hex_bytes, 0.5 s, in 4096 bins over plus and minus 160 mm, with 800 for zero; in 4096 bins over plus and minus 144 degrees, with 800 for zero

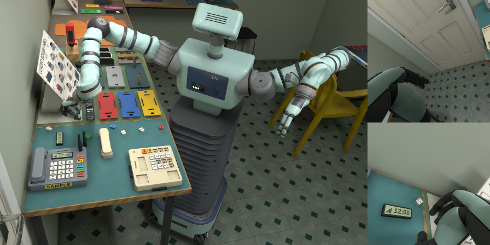R -373 825 1023, 1 100 0, -93 1 36, 20, tips 13 16 91, 14 62 92, 6 36 62. L 416 619 825, 0 100 0, 55 0 83, 81, tips 13 10 103, 18 -89 104, 3 -90 105. Base. Camera 933, 7 61 79, 99 -11 0

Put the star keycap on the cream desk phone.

851D6796A8017FB885C0C8008008008008008008008008008048017FE800800800000800800800800800800800800800800800800
